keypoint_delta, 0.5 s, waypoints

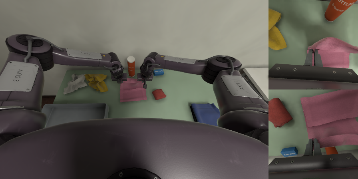R 77 634 412, -1 97 25, -100 0 -1, 3. L -109 633 411, 0 97 24, 100 0 0, 5. Base. Head 0 62. Camera 782, 0 89 47, 100 0 0

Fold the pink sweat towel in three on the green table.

R506537451492503487501503485 L505538437502503490493502486 B500500500
